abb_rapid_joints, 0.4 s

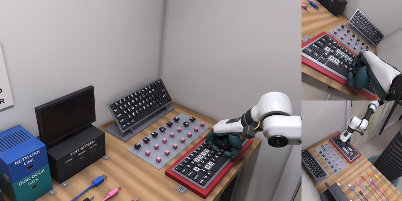R joints -25 55 111 29 -44 34, 370 -440 822, 0 0 -100, 100 -10 0, 11, tips 18 28 106, 18 64 108, 6 43 67, -10 41 60, -22 40 55. Torso joints 377. Base. Camera 202 226 1360, 47 -73 -49, -82 -56 5
MoveAbsJ [-25.2,55.4,111.0,28.8,-43.7,33.9], vmax, fine, tool0;
g_MoveTo 10.8;
Set_thumb [17.8,27.9,106.5];
Set_index [17.6,64.0,108.2];
Set_middle [6.4,43.5,66.7];
Set_ring [-9.8,41.0,60.2];
Set_little [-21.8,40.1,54.7];
Set_torso [377.2];
Set_base [0.0,0.0,0.0];

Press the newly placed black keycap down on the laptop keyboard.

MoveAbsJ [-26.0,56.3,111.2,28.2,-42.5,35.2], vmax, fine, tool0;
g_MoveTo 12.8;
Set_thumb [17.8,27.5,106.5];
Set_index [17.0,66.3,108.2];
Set_middle [6.4,43.4,73.7];
Set_ring [-9.7,41.3,63.6];
Set_little [-21.9,40.0,58.0];
